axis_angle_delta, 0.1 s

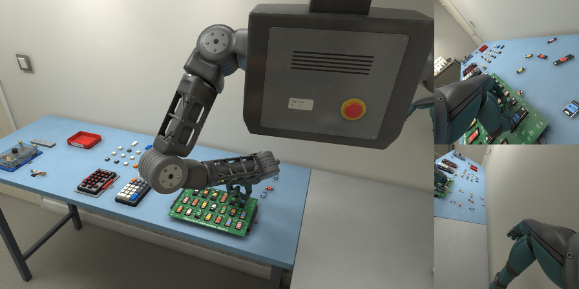R 353 -382 308, 1 0 -100, 64 77 0, 96, tips 15 -12 123, 21 106 124, 4 106 125, -13 107 122. L 155 195 45, 0 -1 -100, -41 -91 1, 4, tips 18 -33 106, 19 -60 108, 7 -44 66, -10 -41 59. Base. Camera -721 81 803, 83 19 -52, 23 -97 1

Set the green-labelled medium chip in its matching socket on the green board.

right position: 0.0 0.0 0.0
left position: -3.8 3.0 -0.6; rotation: 0.04 0.02 1.00 11.4; gripper: 0.0; thumb: 0.0 -0.3 -0.1; index: 0.1 0.4 -0.2; middle: 0.0 0.0 0.0; ring: 0.0 0.0 0.0
